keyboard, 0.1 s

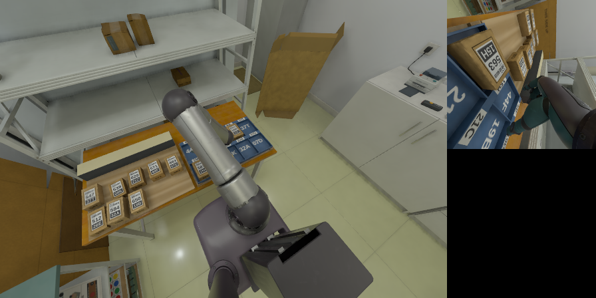R -141 755 513, -29 78 55, -89 0 -46, 63, tips 15 -6 125, 15 100 126, 7 43 74, -10 40 66, -22 39 60. Base. Camera 1618, 0 83 56, 100 0 0

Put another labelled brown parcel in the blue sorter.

> a19 s16
